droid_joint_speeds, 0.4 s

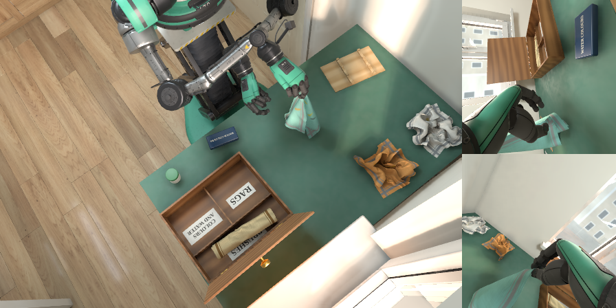R joints 61 11 -59 104 8 -91 57, 534 63 1114, 36 3 -93, 93 9 36, 0, tips 16 40 125, 24 51 125, 8 49 126, -10 43 56, -22 42 51. L joints 27 20 -62 120 -17 -83 -1, 427 1 951, 55 46 -70, -64 77 0, 31, tips 15 -24 124, 24 -70 125, 6 -70 125, -10 -40 66, -21 -39 60. Torso joints 334. Base. Camera 953 -352 2203, -34 11 -93, 58 80 -12

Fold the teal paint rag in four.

[-0.02, 0.00, -0.08, 0.09, -0.04, -0.07, 0.09, 1.00, 0.000, 0.000, 0.000, 0.000, 0.000, 0.000, 0.000, 0.000, 0.000, 0.000, 0.000, 0.000, 0.000, 0.000, 0.000, -0.07, -0.03, -0.06, -0.04, -0.15, -0.03, 0.11, 0.68, 0.000, 0.000, 0.000, 0.000, 0.000, 0.000, 0.000, 0.000, 0.000, 0.000, 0.000, 0.000, 0.000, 0.000, 0.000, 0.000, 0.000, 0.000, 0.000]
